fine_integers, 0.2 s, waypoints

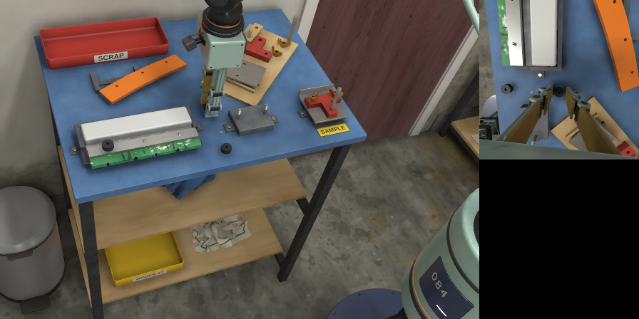R 475 -614 909, 0 0 -100, -12 -99 0, 36. Camera 911 261 1869, -35 -54 -76, -91 37 15
47513,-61424,90906,31322,-1950,-38,3579

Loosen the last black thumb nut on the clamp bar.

47513,-61423,91406,31294,-2360,-39,3571
